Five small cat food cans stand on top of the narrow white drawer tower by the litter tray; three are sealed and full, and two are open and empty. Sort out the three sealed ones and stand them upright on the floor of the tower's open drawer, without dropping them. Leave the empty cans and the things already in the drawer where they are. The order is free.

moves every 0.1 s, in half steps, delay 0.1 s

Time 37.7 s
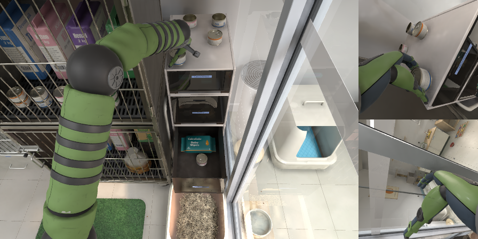C554 R535616228539490591588534466118t515472641i523610644m506610644e441552136 L489661448462591520454500411071t514501647i524413644m506416644e454576337

L496438493
L499446494
L499464496
hold
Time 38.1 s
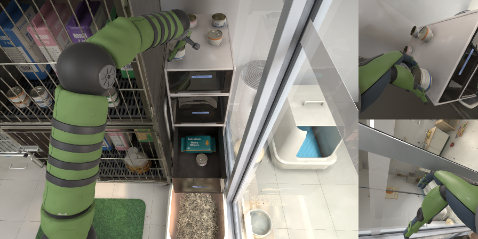C554 R535616228539490591588534466118t515472641i523610644m506610644e441552136 L489651447463591520454500411072t515502646i523413644m506416644e451572334

hold
hold
L497506480500496500500
L499510453500492500500e490478476
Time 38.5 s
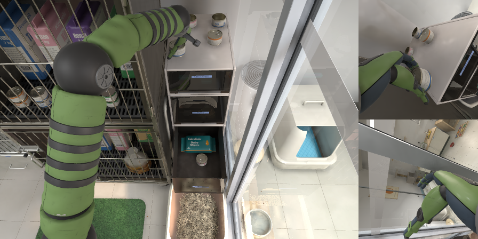C554 R535616228539490591588534466118t515472641i523610644m506610644e441552136 L489649446462591520454500411072t515502646i523413644m506416644e451572334

L501516419500488500500
L502520399500486500500
L501532386500482500500
L500544385498480500500
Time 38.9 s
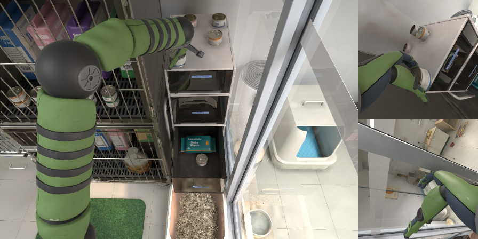C554 R535616228539490591588534466118t515472641i523610644m506610644e441552136 L489653429461590517461500408072t515502646i523413644m506416644e447565326

L500568401498474500500
L503594421498470500500t501480503m500512497
L502614444500466500500
L502624460500464500500
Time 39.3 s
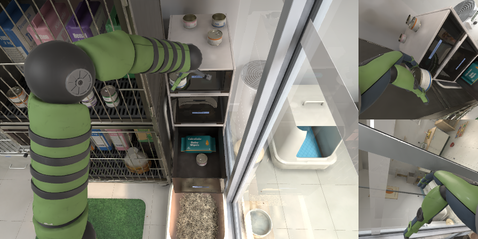C554 R535616228539490591588534466118t515472641i523610644m506610644e441552136 L489665414459590511475500403072t515502646i523413644m506416644e448564323

L501628471500464500500
L503630479500466500500
L502632483500468500500e578566540
L502632485500472498500
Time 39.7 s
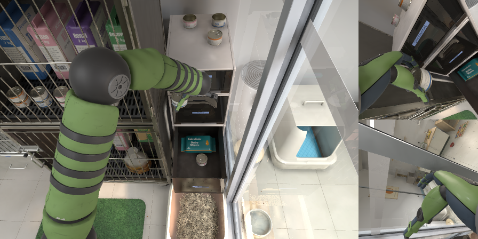C554 R535616228539490591588534466118t515472641i523610644m506610644e441552136 L490687408457590502496500400072t515501646i523413644m506416644e460571328

L501632487500476498500
L503632489500480500500
L504634491500484500500t501482503
L504634493500488500500
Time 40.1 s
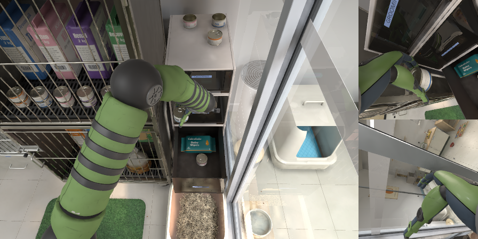C554 R535616228539490591588534466118t515472641i523610644m506610644e441552136 L491710405457590495511500401072t515501646i523413644m506416644e473584335

L504632493500490500500
L504632493500492500500
L507632494500492498500e551604524
L505634495500494498500e545608524
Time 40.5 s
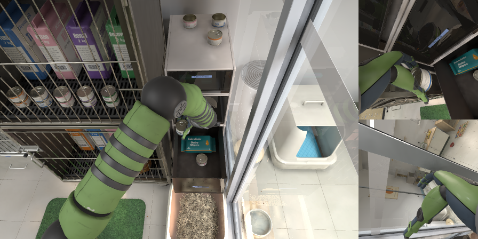C554 R535616228539490591588534466118t515472641i523610644m506610644e441552136 L492734404458590492517500401071t515501647i523414644m506417644e485601340

L503634495500494498500e540612521
L502634493500496500500e539616515
L500632494502496500500e534618512
L500632494
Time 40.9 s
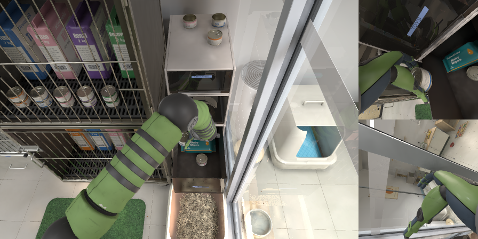C554 R535616228539490591588534466118t515472641i523610644m506610644e441552136 L493760402458590491521500402071t515501647i523414644m506417644e493625345

L498632492
R497500503 L496634493
L494634493t501484502i498522497m500511498
L497634495500500498500
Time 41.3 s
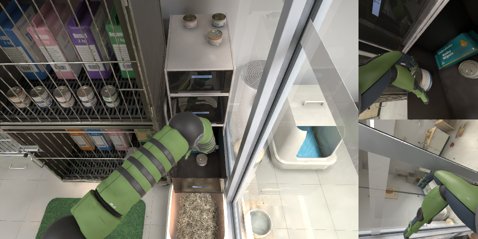C554 R535616228539490591588534466118t515472641i523610644m506610644e441552136 L492784401458590491522500402071t515501647i523414644m506417644e496647345

L497632495e491634496
L497632495e480638495
L497626497
L498618499
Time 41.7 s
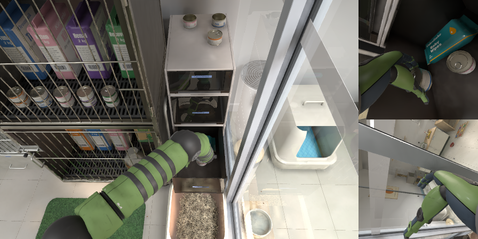C554 R535616228539490591588534466118t515472641i523610644m506610644e441552136 L492804400458590490522499402071t515501647i523414645m506417645e495665345

L498596500
L500574498
L500550500
L498536500
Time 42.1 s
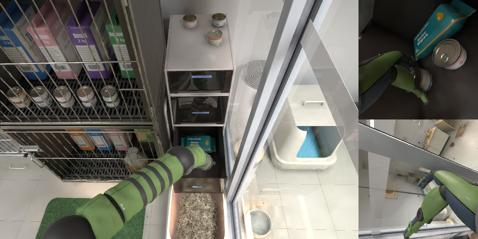C554 R535616228539490591588534466118t515472641i523610644m506610644e441552136 L492820400458590490522500402071t515501647i523414645m506417645e489685342

hold
L500510500
hold
L500502500
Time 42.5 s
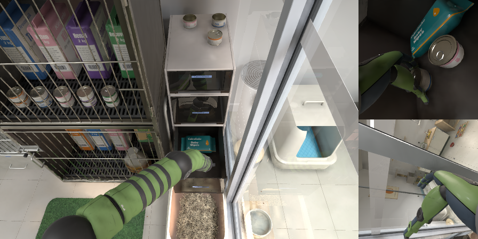C554 R535616228539490591588534466118t515472641i523610644m506610644e441552136 L492824400459591491522500402071t515501647i523414645m505417645e487691340

hold
Lt501488502i499516498m500508499
Lt500496501i500505500m500503500
L498500500t500501502i500499500m500499500
L498498500t500498501i500499500
Lt500501498i500498499m500498499
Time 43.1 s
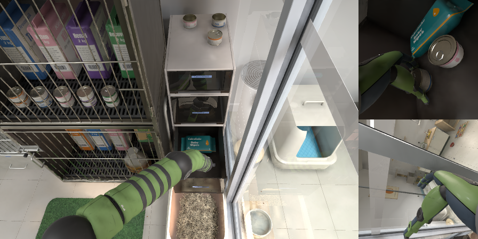C554 R535616228539490591588534466118t515472641i523610644m506610644e441552136 L492824400459591491522500402072t515502648i523413645m505416645e487691340

L500496502t500503497i500497500m500497500
L500494500t500506499i500493500m500492500
L500482500t501516498i499486500m500483499
L498464500t501516497
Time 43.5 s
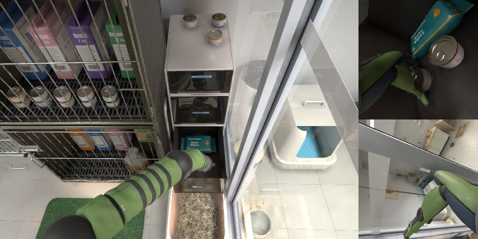C554 R535616228539490591588534466118t515472641i523610644m506610644e441552136 L492823400459591491522500402084t515507646i523407645m505410645e488690341

L499436502500502500500t500513496i500494499m501492499
L496408501t500504498i500500499e535388518
L496382501500506500500t500501500m500501500e537364518
L494370501500508500500t500498500i500501500m500501500
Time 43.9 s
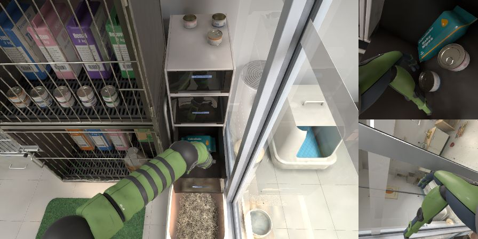C554 R535616228539490591588534466118t515472641i523610644m506610644e441552136 L492811400459591491521500402108t515521643i523398644m506398644e492678343

L494364501498512500500
L492364502498516500500
L490364502498520500500
L488364501500522500500e509360479
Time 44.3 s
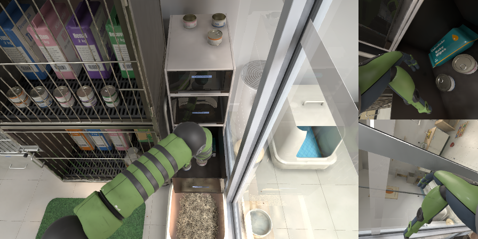C554 R535616228539490591588534466118t515472641i523610644m506610644e441552136 L491784400458591496511500401106t515519643i523399644m506399644e499645342

L489362499500520500500
L493362496500518498500
L496364493499516496500
L497364488499514496500
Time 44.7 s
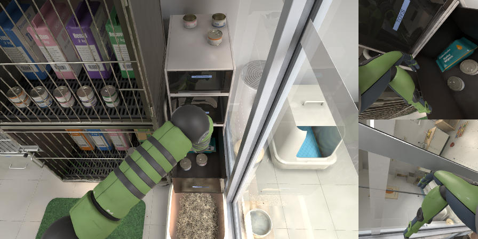C554 R535616228539490591588534466118t515472641i523610644m506610644e441552136 L490762400459591500500500400106t515519643i523399644m506399644e499626339

L500366484499512494500
L502364483498510492500
L505366480498508490500
L508366482498506490500
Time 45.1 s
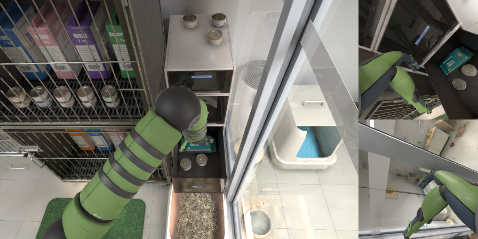C554 R535616228539490591588534466118t515472641i523610644m506610644e441552136 L491735397464593503492500400106t515519643i523399644m506399644e489597332

L510366483499504488500
L512366489499504486500
L515366494498504484500
L517366502496504483500
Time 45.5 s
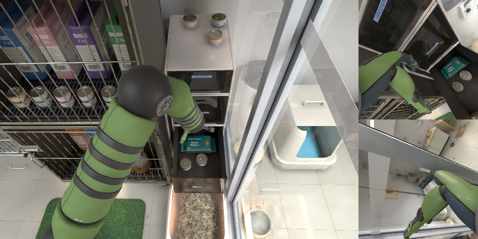C554 R535616228539490591588534466118t515472641i523610644m506610644e441552136 L494711394472596504489501401106t515519643i523399644m506399644e473577326

L519366510495504481500
L521366517497504478500
L524368523496504476500
L526368529496504476500
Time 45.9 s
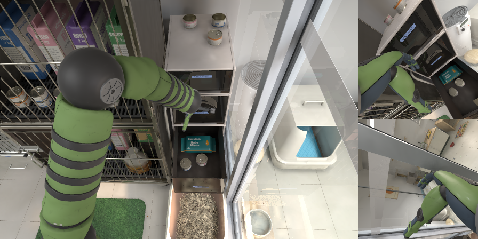C554 R535616228539490591588534466118t515472641i523610644m506610644e441552136 L498687396485599502486500401106t515519643i523399644m506399644e454565321

L527372534496502474500
L529374540495502472500
L530376546495502470500
L532380554497500470500
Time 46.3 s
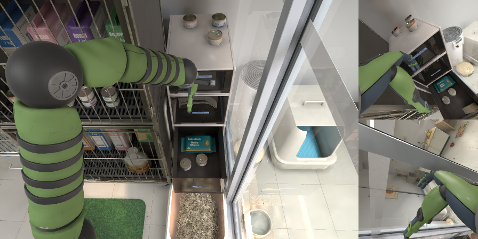C554 R535616228539490591588534466118t515472641i523610644m506610644e441552136 L505665402501600500485500401106t515519643i523399644m506399644e442560318

L531386566496498468500
L533396576496494468500
L531412593496488466500
L531432608496484466500
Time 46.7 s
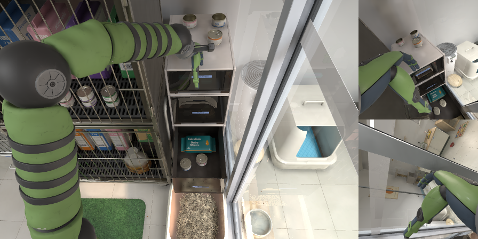C554 R535616228539490591588534466118t515472641i523610644m506610644e441552136 L511647413517598498487500401106t515519643i523399644m506399644e440559318

L528460621498478467500
L524486630499474469500
L521508633501470473500
L517522634501466473500
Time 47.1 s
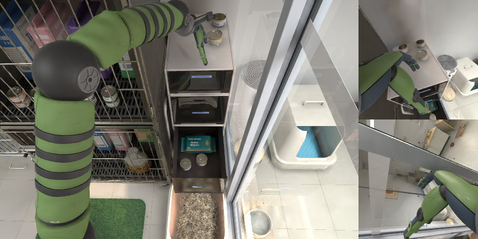C554 R535616228539490591588534466118t515472641i523610644m506610644e441552136 L518640437537593500503499400106t515519643i523399644m506399644e451568329

L518530631504466474500
L518534630506464474500
L519534625508464473500
L517534619508466475500
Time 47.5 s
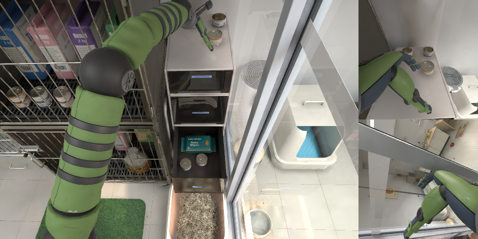C554 R535616228539490591588534466118t515472641i523610644m506610644e441552136 L522645460550586512524499403106t515519643i523399644m506399644e461583342

L515530601507470480500
L512524580506476484500
L508514548505484488500
L502508524
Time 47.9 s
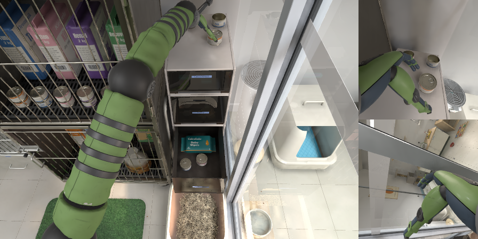C554 R535616228539490591588534466118t515472641i523610644m506610644e441552136 L525649475556580522538499407106t515519643i523399644m506399644e467597350

hold
hold
L499502502
L503506503t500498500i500503500m500503500
L519526510t500496500i500505500m500505500
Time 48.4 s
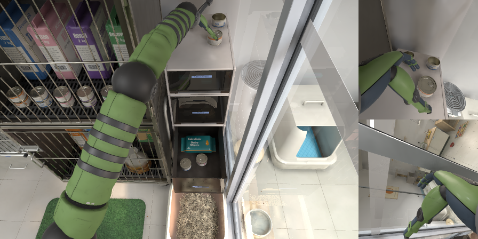C554 R535616228539490591588534466118t515472641i523610644m506610644e441552136 L525649476557579524539500408106t515519643i523399644m506399644e467598350

L537550518i500505500m500505500
L543564522t499497502i500505500m500505500
L536562520t500497500i500505500m500505500
L524546515t500498501i500505500m500505500
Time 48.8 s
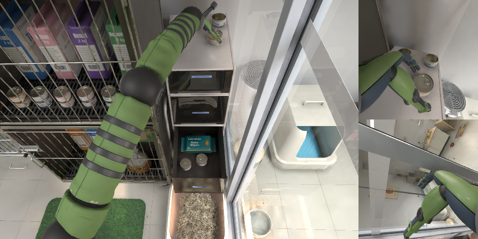C554 R535616228539490591588534466118t515472641i523610644m506610644e441552136 L531657479556579524539500408095t515515644i523406644m506405644e472609354

L515532511t500498500i500505500m500505500
L508518506t500496499i500505500m500505500
Li500505500m500505500
Lt500494499i500505500m500505500
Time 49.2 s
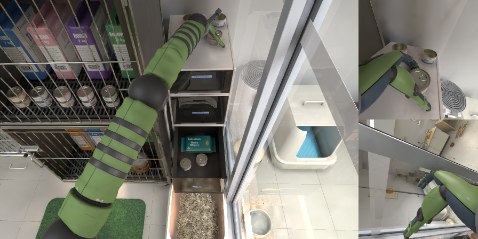C554 R535616228539490591588534466118t515472641i523610644m506610644e441552136 L534662480556579524539500408086t515513644i523412644m506412644e473614355

Lt500499500i500505500m500505500
Lt500502500i500505500m500500499
Lt500494502i500503500m500502499
Lt500480505i499509499m500505499
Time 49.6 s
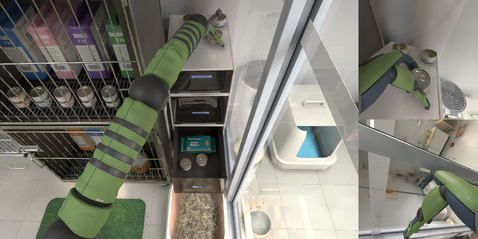C554 R535616228539490591588534466118t515472641i523610644m506610644e441552136 L534662480556579524539500408082t515512643i523417644m506414644e473614355

Lt501469506i499516497m500509499
Lt501471505i499519496m500511498
Lm500513497
L496496499t501478503i498521496
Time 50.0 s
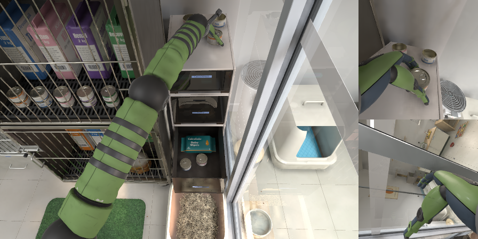C554 R535616228539490591588534466118t515472641i523610644m506610644e441552136 L535662480556579524539500408073t515502646i523416644m506413644e473613355

L492484492
L485462483m500513498
L482442476
L479438472
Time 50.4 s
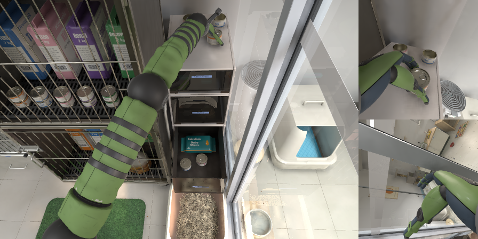C554 R535616228539490591588534466118t515472641i523610644m506610644e441552136 L533658478557579524539500408072t515502647i523417644m506414644e472606352

L482446476
L486466485
L492484494
hold
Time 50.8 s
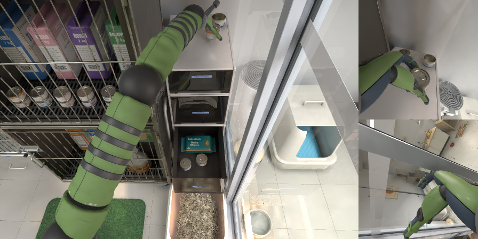C554 R535616228539490591588534466118t515472641i523610644m506610644e441552136 L531649474557579524539500408072t515502647i523417644m506414644e471599349

Lt501480502
hold
L500500498
L505500478500504500500
L511500454500508500500
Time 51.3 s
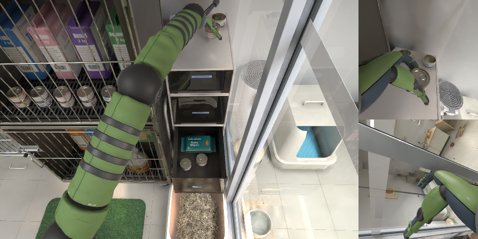C554 R535616228539490591588534466118t515472641i523610644m506610644e441552136 L531649473556579524539500408073t515503646i523416644m506414644e471598349

L520500425500514500500
L525502403498516500500
L532504387499518502500
L534504378499520502500
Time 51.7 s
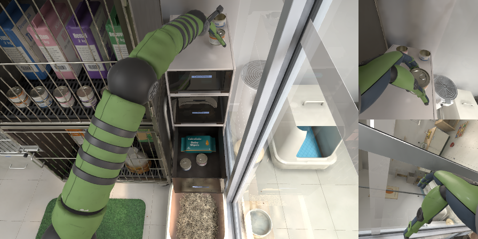C554 R535616228539490591588534466118t515472641i523610644m506610644e441552136 L535649459558579519532500405073t515503646i523416644m506414644e469588341

L533506376499520502500
L534508378498522500500
L534510378498522500500
L532516381498522500500t501480503
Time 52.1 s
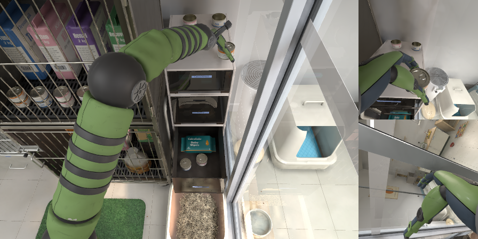C554 R535616228539490591588534466118t515472641i523610644m506610644e441552136 L542650434560580511518500402073t515503646i523416644m506414644e465573327

L527534384499520502500
L519556394500520502500
L509582411500520502500
L499602430498518500500
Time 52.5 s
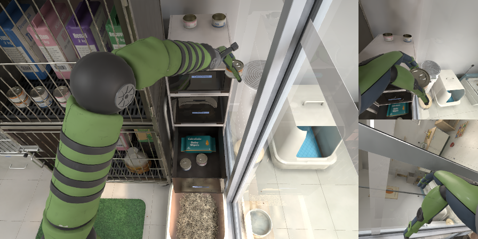C554 R535616228539490591588534466118t515472641i523610644m506610644e441552136 L546659414560580504506501400073t515503646i523417644m506414644e463568321

L490618451498516500500
L483626465498512500500e523534533
L477628475499512502500e532544539
L478628479499512502500
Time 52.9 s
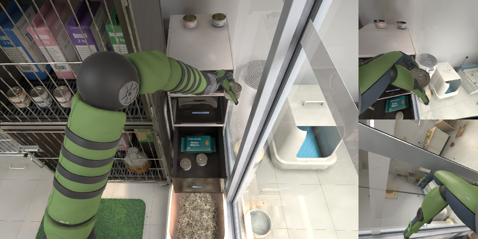C554 R535616228539490591588534466118t515472641i523610644m506610644e441552136 L544680406559581499497500400073t515503646i523417644m506414644e466573326

L475630483500514502500
L476632485500514500500
L474630488500514500500
L474630488498514500500
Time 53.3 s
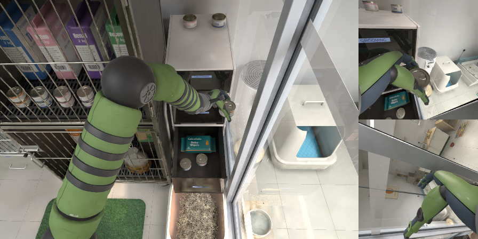C554 R535616228539490591588534466118t515472641i523610644m506610644e441552136 L541703403558581494489500401073t515503646i523417644m506414644e471583335

L474630488500516500500t501482503i498520497m500512498
L474630488500516500500e537590549
L475630490500518500500e536596547
L475630490500516502500
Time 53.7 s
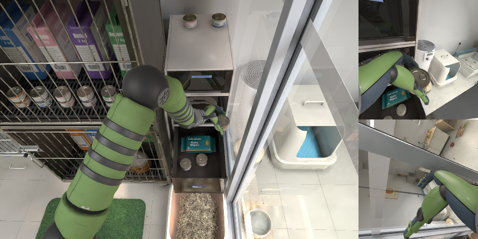C554 R535616228539490591588534466118t515472641i523610644m506610644e441552136 L537723400557581489480500402072t515502646i523417644m506414644e475594343

L475630492500516502500
L477632491500514502500
L480632493500512500500
L484632492500510500500
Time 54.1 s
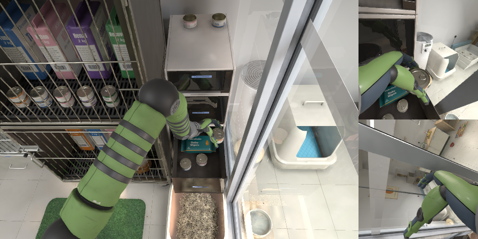C554 R535616228539490591588534466118t515472641i523610644m506610644e441552136 L533749398554582483470500405072t515502646i523417644m506414644e481618352

L487632491
L492632492e523626511
L496632493e523628502
L500632494500496500500
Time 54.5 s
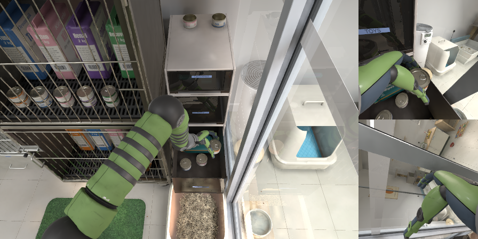C554 R535616228539490591588534466118t515472641i523610644m506610644e441552136 L531772396554582481467500406072t515502646i523417644m506414644e484639355

L501632496500494500500
L503632495500494500500
L503632495500494500500
L503632495
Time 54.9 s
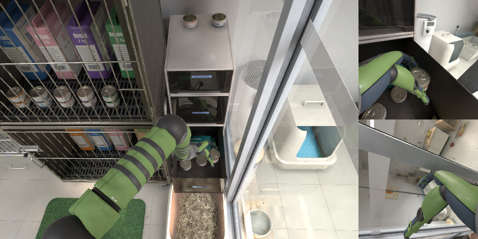C554 R535616228539490591588534466118t515472641i523610644m506610644e441552136 L532796395554582482470499405072t515502646i523417644m506414644e484662354

L500626498502496500500
L500616500502496500500e482628467
L500596500e482608467
L498574500e484584469
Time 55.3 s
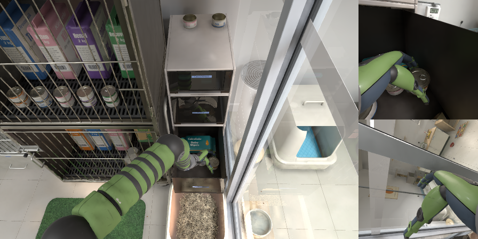C554 R535616228539490591588534466118t515472641i523610644m506610644e441552136 L532817395555582484472500404072t515502646i523417644m506414644e480685350

L498550500
L498534500
L498520500
hold
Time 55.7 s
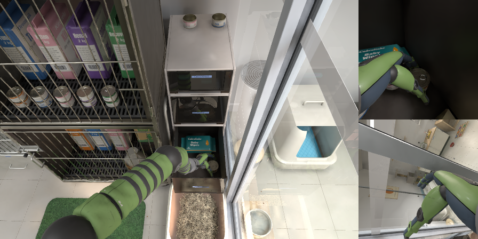C554 R535616228539490591588534466118t515472641i523610644m506610644e441552136 L532824395555582484472500404072t515502646i523417644m506414644e478693347

hold
hold
Lt500491501i499510499m500506499
L498502500t500499500i499500500m500500501
Lt500501502i500499500m500499500
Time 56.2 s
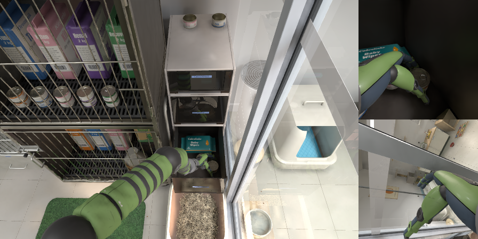C554 R535616228539490591588534466118t515472641i523610644m506610644e441552136 L532824395555582485472501404073t515503646i523417645m506414644e478693347

L500500500t500499500i500499500m500499500
L500498500t501498500i500498500m500498499
L500494502t500502499i500497500m500497500
L499484502t500513498i500487499m500487499
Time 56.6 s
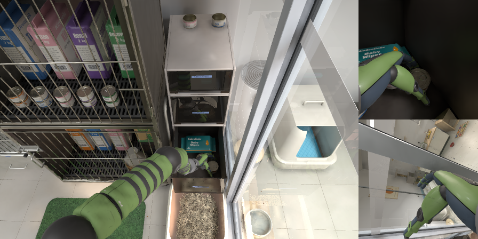C554 R535616228539490591588534466118t515472641i523610644m506610644e441552136 L532824395555582485472500404077t515504646i523413645m506411644e478693347

L499468502t500518496i500482498m500486499
L498440500t500518495i500488499m500491499
L498414499t500507498i500496500
L498390499t500500499i500501500
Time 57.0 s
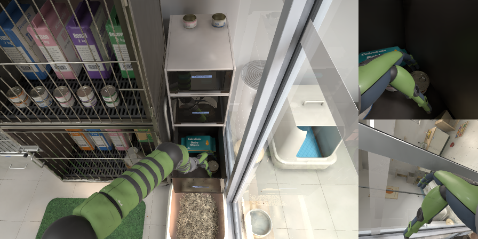C554 R535616228539490591588534466118t515472641i523610644m506610644e441552136 L532817395555582485473500404110t515522642i523397643m506398644e481682350

L497378497t500497500i500501500
L493372496t500498500i500501500
L492370494t500499500e521366509
L486370493
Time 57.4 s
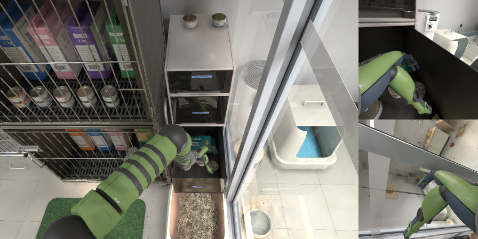C554 R535616228539490591588534466118t515472641i523610644m506610644e441552136 L532798394555582485473501404107t515520643i523399644m506398643e485664353

L485370491
L480372493
L480372495
L477376499
